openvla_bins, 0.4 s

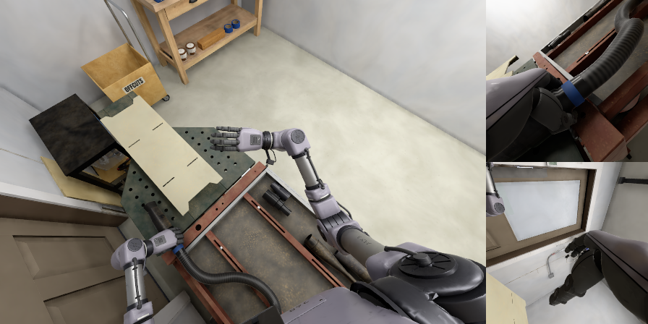R -72 -65 626, -89 -10 44, -45 15 -88, 88, tips 15 -5 125, 25 98 126, 5 98 126, -15 98 122, -38 94 107. L -304 378 818, 10 43 90, -85 51 -15, 17, tips 20 -29 121, 22 -62 123, 5 -60 123, -12 -65 121, -36 -85 110. Base. Camera 1713, 0 -39 -92

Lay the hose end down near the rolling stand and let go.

128 128 128 128 128 128 233 128 128 128 128 128 128 128 128 128 128 128 128 128 128 128 128 128 128 128 128 128 50 125 157 142 129 111 134 128 121 131 128 123 129 129 127 128 128 128 128
